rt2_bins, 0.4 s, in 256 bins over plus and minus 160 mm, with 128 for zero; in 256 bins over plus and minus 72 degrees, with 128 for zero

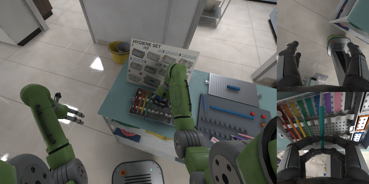R 453 -163 938, -13 22 -97, -51 -85 -12, 4, tips 18 -11 131, 18 9 131, -18 6 130, -18 -6 129. L 381 335 987, 0 0 -100, 0 -100 0, 126, tips 18 74 147, 18 -74 147, -18 -74 147, -18 74 147. Base. Head -6 57. Camera 102 -6 1643, 54 -5 -84, -10 -100 0

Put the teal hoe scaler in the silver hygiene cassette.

0 119 156 113 131 127 140 255 128 128 128 128 128 128 128 128 128 128 128 128 128 128 128 128 128 128 0 128 128 128 128 128 128 128 128 128 128 128 128 128 128 128 128 128
